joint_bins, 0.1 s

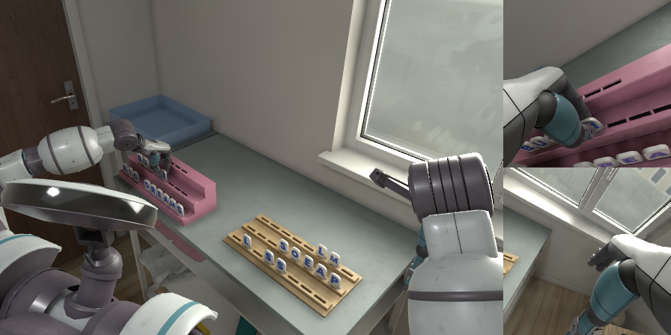R joints 110 107 -20 119 95 -108 43, 379 -579 1248, 1 0 -100, 87 -50 1, 119, tips 21 -14 152, 30 130 154, 6 130 155. L joints 124 67 -81 107 68 -62 35, 808 344 932, 9 -1 -100, -98 16 -9, 0, tips 21 -45 153, 25 -69 155, 9 -55 80. Torso joints 281. Camera -183 -473 1738, 77 34 -53, 41 -91 1

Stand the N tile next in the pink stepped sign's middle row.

128 128 128 128 128 128 128 255 128 128 128 128 128 128 128 128 128 128 128 128 128 128 128 128 4 128 131 128 128 125 128 128 128 129 128
